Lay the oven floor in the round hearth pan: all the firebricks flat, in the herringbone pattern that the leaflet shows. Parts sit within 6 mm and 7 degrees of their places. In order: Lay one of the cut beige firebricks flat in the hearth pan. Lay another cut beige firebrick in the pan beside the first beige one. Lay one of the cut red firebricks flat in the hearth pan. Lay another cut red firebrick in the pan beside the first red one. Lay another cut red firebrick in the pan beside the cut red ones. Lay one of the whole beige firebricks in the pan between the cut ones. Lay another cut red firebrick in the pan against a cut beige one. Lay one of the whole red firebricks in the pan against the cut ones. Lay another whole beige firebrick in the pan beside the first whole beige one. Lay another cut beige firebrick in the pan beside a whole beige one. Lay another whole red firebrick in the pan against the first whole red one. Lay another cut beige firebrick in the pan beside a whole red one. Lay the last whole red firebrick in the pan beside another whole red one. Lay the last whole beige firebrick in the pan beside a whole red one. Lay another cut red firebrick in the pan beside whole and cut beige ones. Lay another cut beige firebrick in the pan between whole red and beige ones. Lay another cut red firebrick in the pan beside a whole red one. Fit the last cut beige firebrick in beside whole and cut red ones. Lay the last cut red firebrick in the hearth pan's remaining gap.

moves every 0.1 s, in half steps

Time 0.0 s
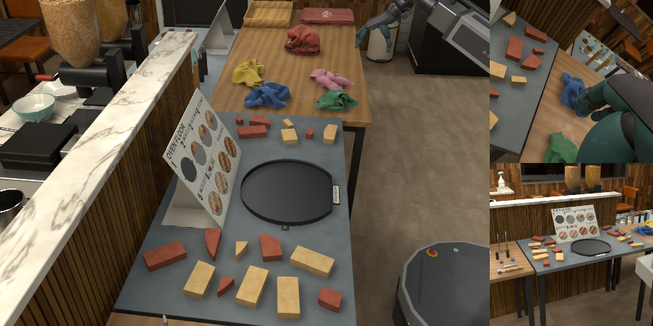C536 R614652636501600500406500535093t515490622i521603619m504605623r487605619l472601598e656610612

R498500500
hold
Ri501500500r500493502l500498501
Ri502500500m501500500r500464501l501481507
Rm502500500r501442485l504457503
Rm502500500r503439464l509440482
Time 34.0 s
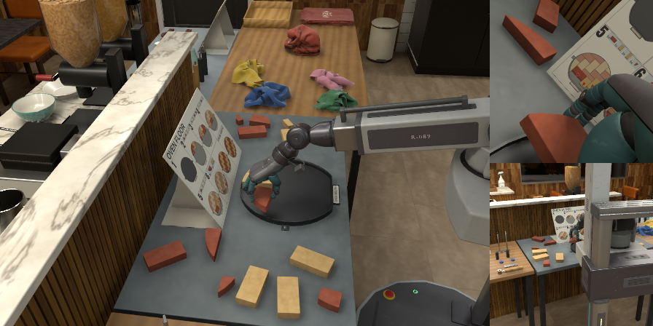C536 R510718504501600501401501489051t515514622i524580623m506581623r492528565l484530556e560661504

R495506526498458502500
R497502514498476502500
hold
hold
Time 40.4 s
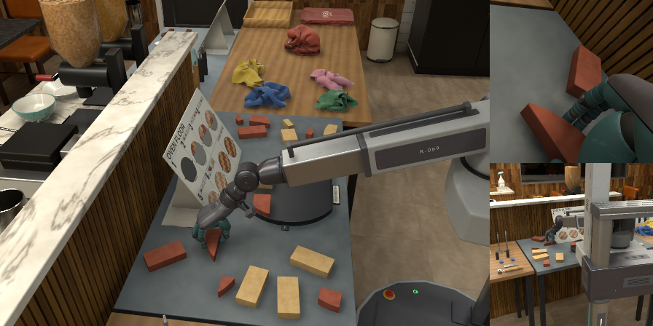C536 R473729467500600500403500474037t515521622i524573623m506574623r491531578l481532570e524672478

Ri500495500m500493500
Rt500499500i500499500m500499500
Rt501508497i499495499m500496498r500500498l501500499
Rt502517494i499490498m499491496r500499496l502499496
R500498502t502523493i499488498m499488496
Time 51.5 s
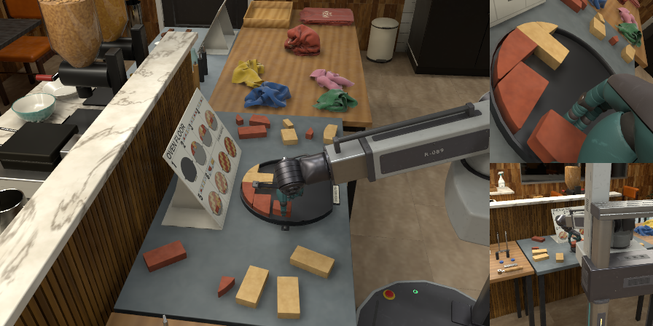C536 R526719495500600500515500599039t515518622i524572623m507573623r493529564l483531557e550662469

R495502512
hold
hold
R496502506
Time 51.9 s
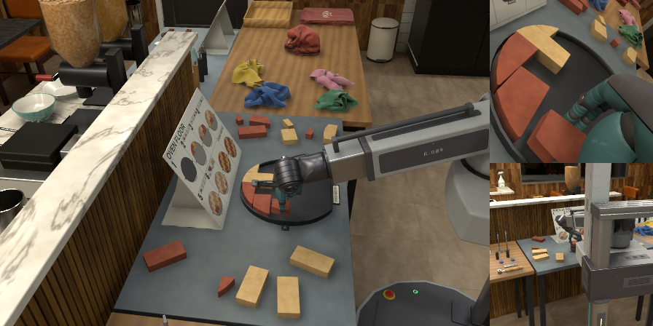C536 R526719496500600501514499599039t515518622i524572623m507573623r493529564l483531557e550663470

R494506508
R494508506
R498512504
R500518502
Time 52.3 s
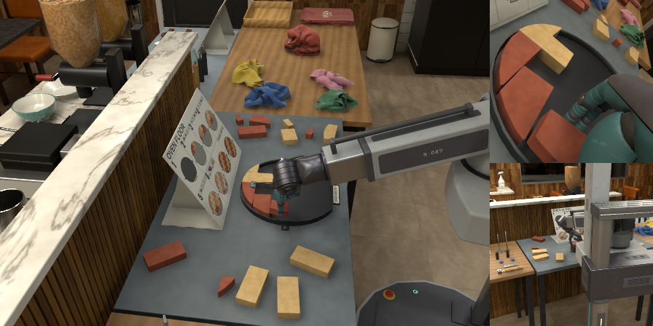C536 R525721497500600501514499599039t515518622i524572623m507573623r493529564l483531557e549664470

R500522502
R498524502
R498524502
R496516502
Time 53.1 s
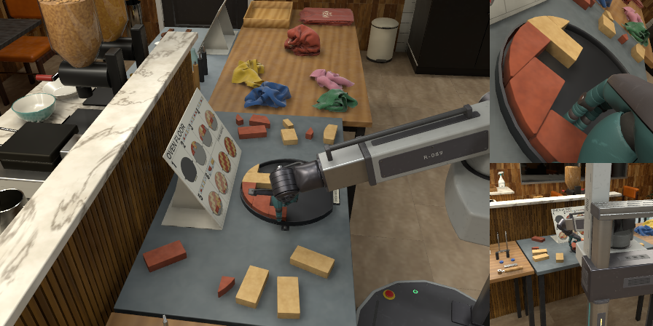C536 R523727497500600501514499599039t514518622i524572623m507573623r493529564l483531557e547670470

hold
hold
R498500502t504525493
R498500502498498500500t502513497i499493499m500493498r500500499
Rt499500500i500499500m500500499r500500501
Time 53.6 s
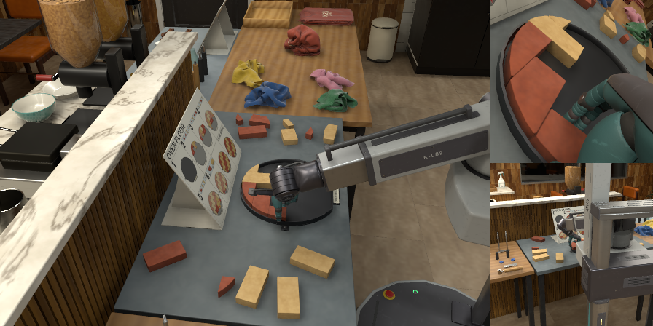C536 R523727497500600500513500599040t515518622i524573623m507573623r493529564l483531556e547670471

R498500502500500500500t500499500i500501500m500501500r499500500
Rr499500500
Rt500500499i500501500m500501500r500500499
Rt500499500i500501500m500501500
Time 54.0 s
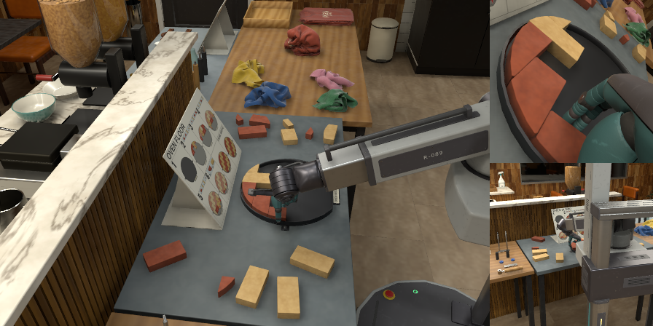C536 R523727497500600501514499599044t515516622i524575623m507575623r492529565l483531556e547670470

Rt500496500i500504500m500504500
hold
Rt500496500i500505500m500505500r500500503l500500502
R500498502t500497500i500505500m500505500r499501505l499500505
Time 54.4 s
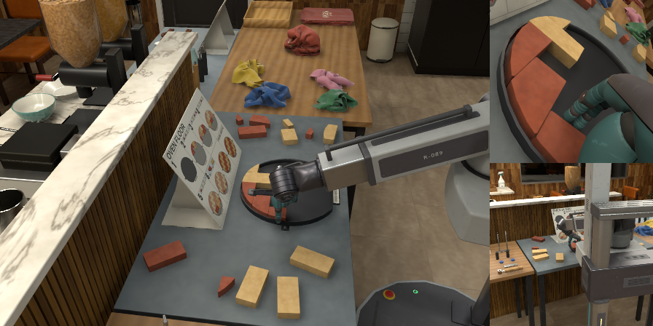C536 R523727497500600501514499599053t515512622i524580623m507580623r493529566l483531557e547670470

R500488502t500499500r499501505l499501510
R500470502l499501507
R507458486500504500500t500497500i500504500m499504500r500501503
R520454459500510500500t500496500i500506500m499505500r500501503l500501502
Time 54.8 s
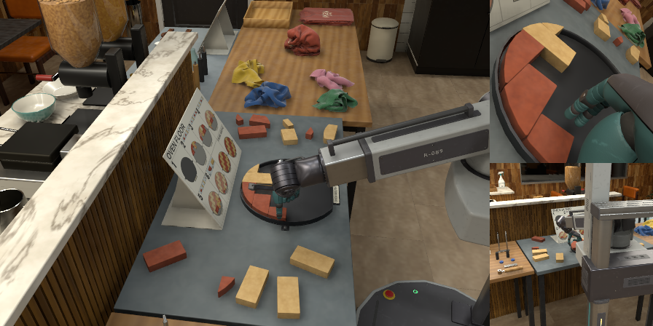C536 R524720494499600501516499599060t515510622i524585623m506585623r492530572l482532565e547665469

R534462428500516500500l500501502
R545482402498520500500i500502500r499501503l500501502
R552496391498524498500r499501503l500501502
R554502385498526498500
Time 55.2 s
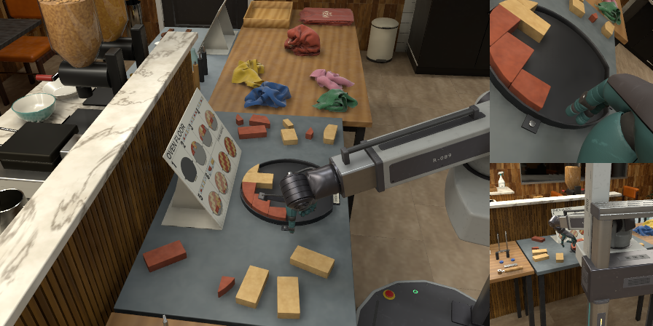C536 R534716473499600501531499595065t515507622i524588623m506588623r491531575l481533567e552661454

R554504387498526498500r500500502
R552508391498526498500l501500501
R545514404498522498500r500500502l501499503
R534518426498518498500
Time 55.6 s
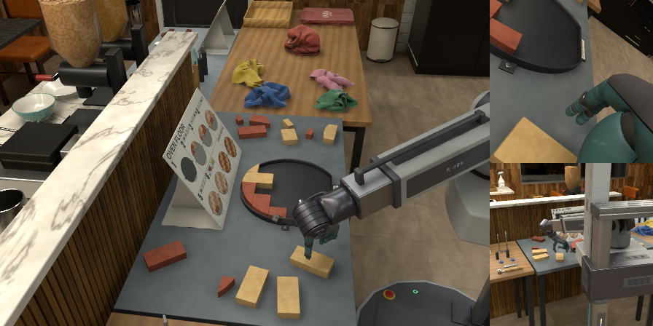C536 R544718453499600502545499589065t515507622i524588623m506588623r491531577l482533569e557662436

R520516455498512498500l500500502
R507510482
R502504498
R500500502
hold
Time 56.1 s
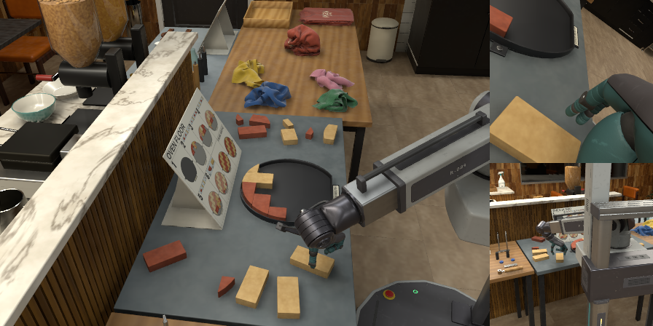C536 R547720447499600501550499587065t515507622i524588623m506588623r491532579l482532570e558664431

R500508504
R502524506498498500500
R502536506498496500500
R500540504
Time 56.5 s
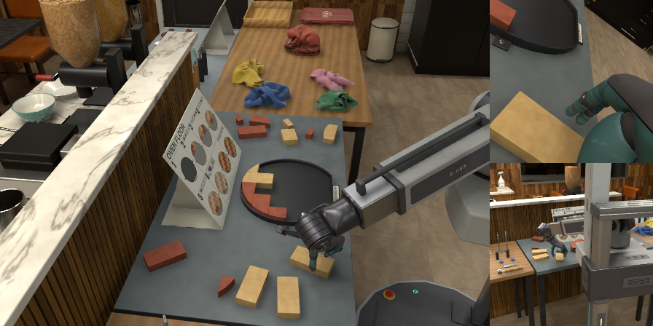C536 R547724447500600500548500587065t515507622i524588623m506588623r491532579l482532570e559667432

R500534502t500503500m500497500
R498522502t500506500i500496500m500493500
R500510502t500509500i500492500m500490500
Rt500510500i500490500m500489500
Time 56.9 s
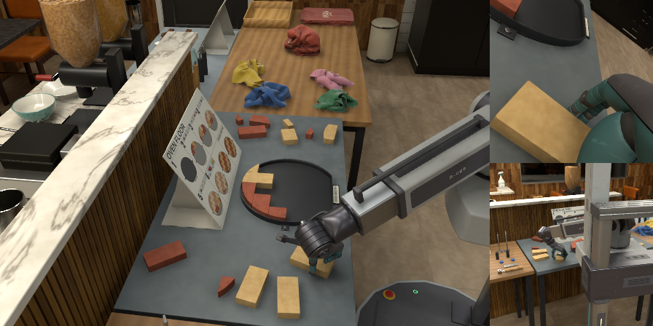C536 R547730448500600500548500588055t515513622i524584623m506582623r491532579l482532570e559672432

Ri500490500m500501500
R498500502t500502500i500501500m500497499r500500499
Rt501516497i499494500m500489497r500499496l501499497
Rt503529492i498487499m500482495
Rt503532490i498484499m500481495r500499496l502499496
Rt503534489i499482498m500478494r500499496l502500496
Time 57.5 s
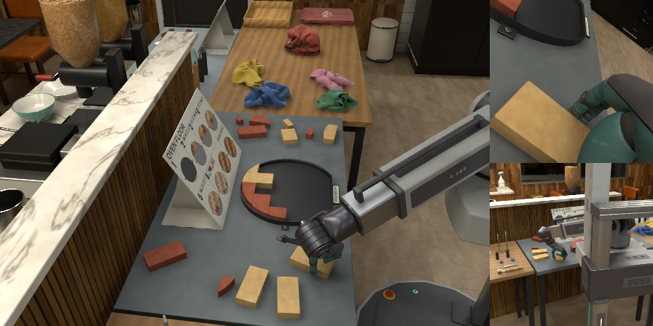C536 R547730447500600500548500588049t515516622i523580623m506580623r491531575l482531567e559672432

R498500504i499482498r500499496l502500496
Rr500499496l501499496
Rr500499496l500499496
hold
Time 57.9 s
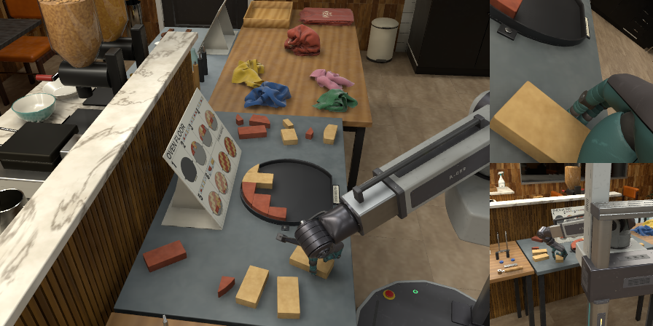C536 R547730448500600500548500588049t515516622i524580623m507579623r492529571l483530561e558672432

Rr500499496l500500497
Rr500499496
R500496502
R500480502r500500496l501501498
R498462506
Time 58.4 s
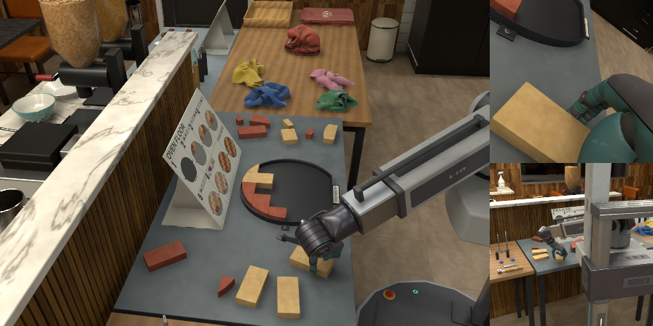C536 R547728448500600500548500588049t515516622i524579623m507579623r492528567l483531558e559670432

R493442522500498500500
R486430543500494500500r500500497
R476452579500490500500
R468482608502486500500
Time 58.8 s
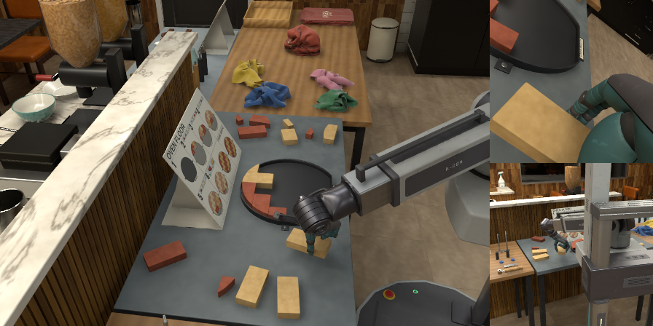C536 R544717457500600500545500590049t515515622i524579623m507579623r492528565l484531556e558661440

R463498622502482500500
R461498624502482500500
R461498624502484502500
R461500624502484502500
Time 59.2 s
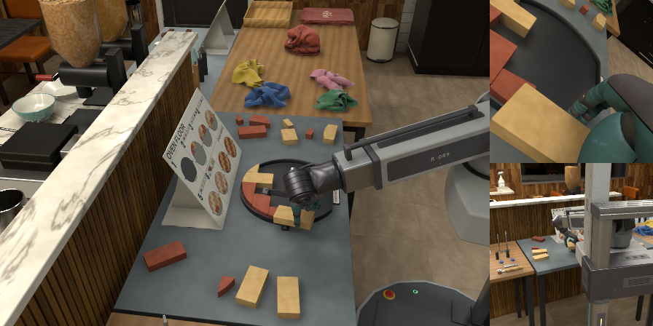C536 R537716479501600500534500594049t515515622i524579623m507579623r492528564l484531556e554660460

R461500624502482502500
R461500624502482502500
R461502620502484502500
R464506614502484502500
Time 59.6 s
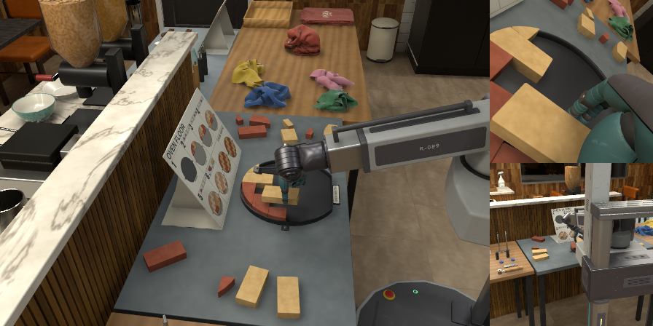C536 R528717508501600499521501598049t515515622i524579623m507579623r492528564l484531556e550661481

R471508595504486502500
R480510567504490502500
R488508535
hold
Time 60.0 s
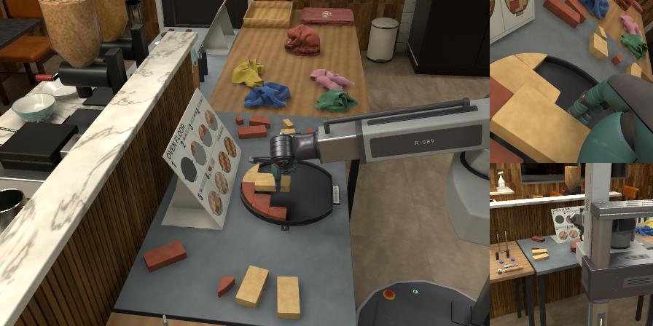C536 R524719523501600500514500599049t515515622i524579623m507579623r492528564l484531556e547663492

hold
R500498502500500502500
hold
hold
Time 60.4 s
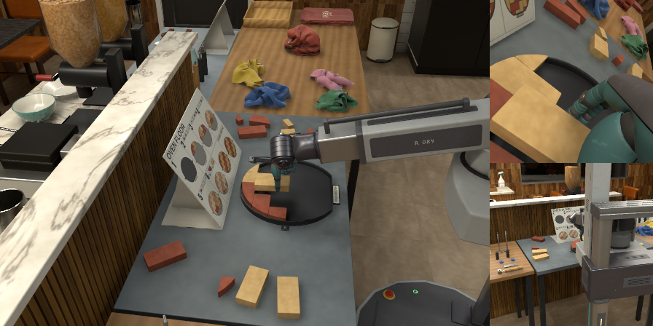C536 R523719523500600500514500599049t515515622i524579623m507579623r492528564l484531556e547663492

R500502502500496500500
R500504504500494500500
R500506504t504535488m498480495
R500510502
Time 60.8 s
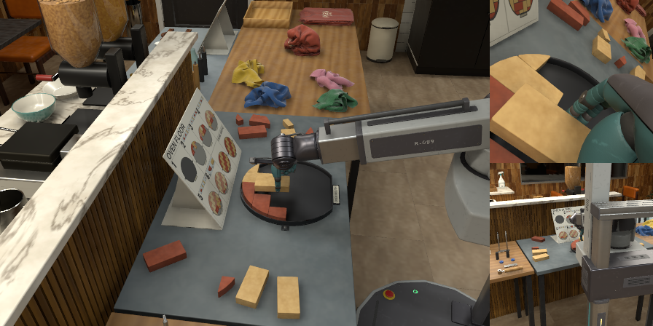C536 R523720524500600500511500599049t515515622i524579623m506579623r492528564l484531556e548664493

R500516502
R500520502
R500520502
R500520502
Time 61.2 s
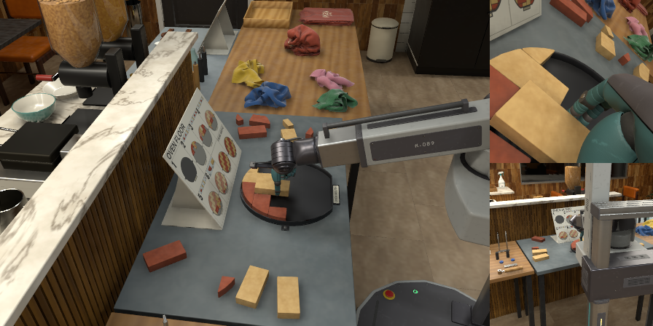C536 R523724524500600500511500599049t516515622i523580623m505579623r492528564l484531556e548667493

R500522502
R500522502
R498514504
R494506506
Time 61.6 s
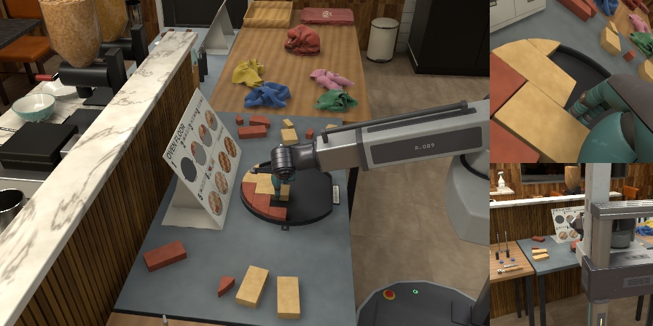C536 R523728524500600500511500599049t516515622i523580623m505579623r492528564l484531556e548671493

Rt502535488
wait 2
R500502502t501518496i500492499m500490498r500500499
Rt501500500i500499500m500499500r500501500l500501500
Rt500499500i500501500m500501500r499500500l499500500
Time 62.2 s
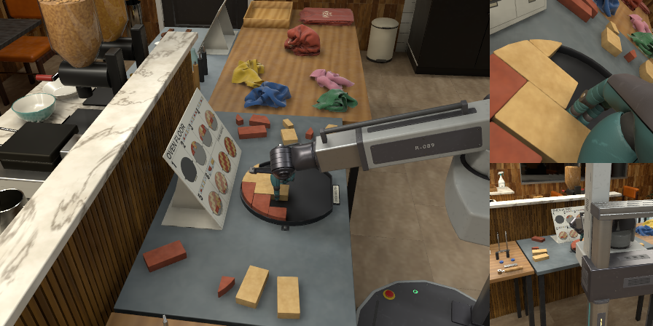C536 R523729524500600500511500599051t515514622i523581623m505580623r492529565l483532556e547671493

Rr500500499l500499500
Rt500500499i500501500m500501500r500499500l501500500
Rt500499500i500501500l501500500
Rt500496500i500504500m500504500
Rt500496500r500500499
Rt500495500i500505500m500504500r500501502l500499503
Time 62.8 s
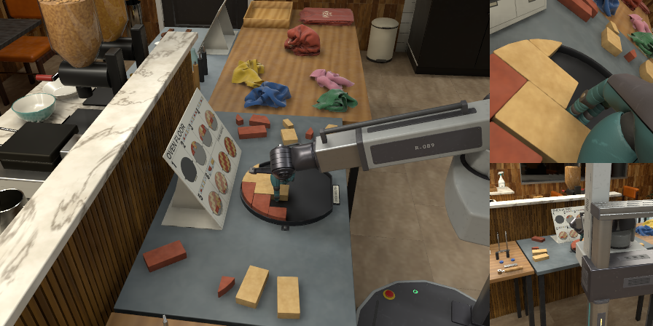C536 R523729524500600500511500599059t515510622i523585623m505584623r492528565l484531556e547671493

R498498502t500498500r500501505l499500505
R498488502m501501500r500500506l499500510
R500472502t500501500i500499500r499502509l499500506
R488454505500502500500l500501508
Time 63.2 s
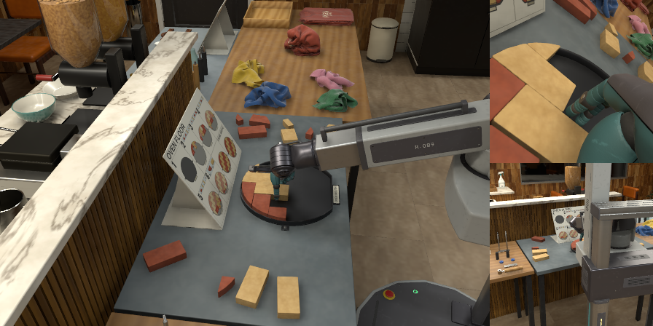C536 R523727524500600500511500599064t515508622i523588623m506586623r492529571l482531563e547669493

R467440512500508500500i500498500l500501506
R439452523500516500500t500499500i500501500m500502500r500501503l500501506
R408482533500524500500i500502500l500501502
R404508535500524500500l500501502
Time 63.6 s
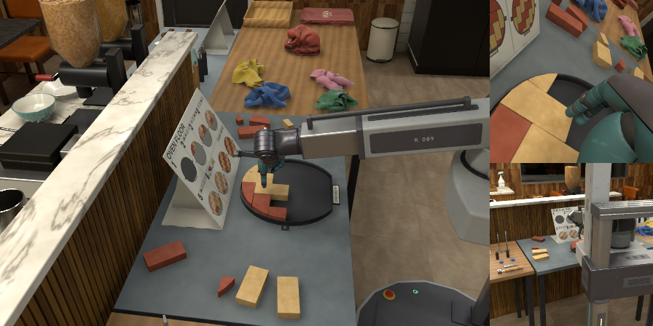C536 R511717528500600500522500597064t515508622i523587623m506587623r491531578l482532570e532662497

R422518528500518500500
R451516517500512500500
hold
hold
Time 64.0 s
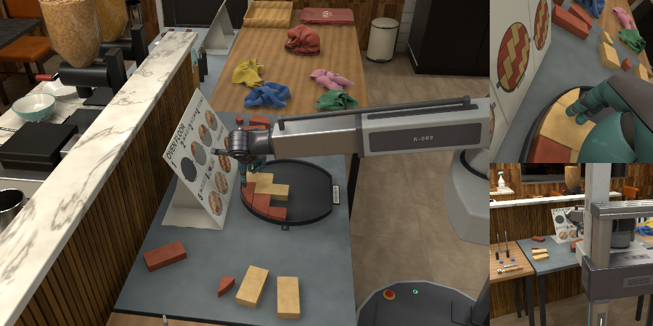C536 R499720532500600500532499595065t515508622i523588623m506588623r491531579l482532570e518665501

hold
R500500502
B501498500
B502492500
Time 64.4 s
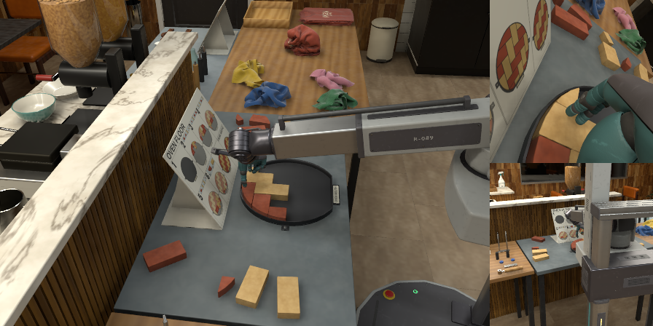C536 R499720532500600501532499595065t515508622i523588623m506588623r491531579l482532570e518665501

B504483500
B507473500
B509465500
B511457500
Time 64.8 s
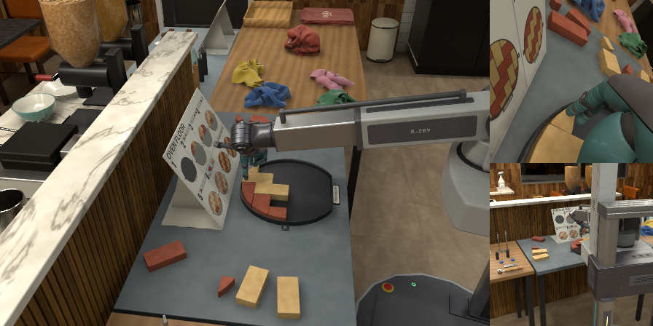C536 R500720543500600501532499595065t515508622i523588623m506588623r491531579l482532570e520665512

B513451500
B514444500
B515439500
B517435500
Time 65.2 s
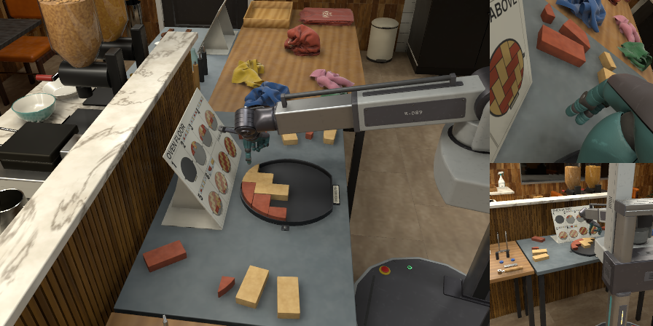C536 R503720567500600501532499595065t515508622i523588623m506588623r491531579l482532570e522665536

B517433499
B517432499
B517432500
B517434500
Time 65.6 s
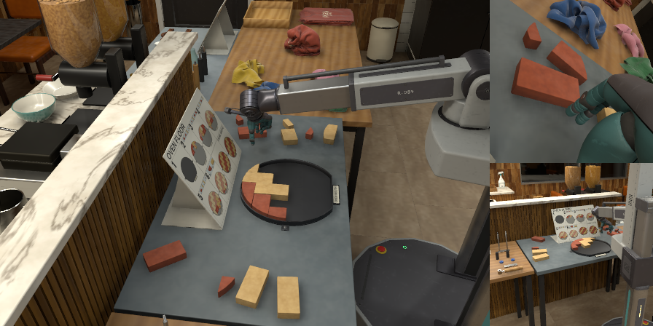C536 R506720597500600501532500595065t515508622i523588623m506588623r491531579l482532570e525665566

B517436500
B516440500
B514446500
B512452500
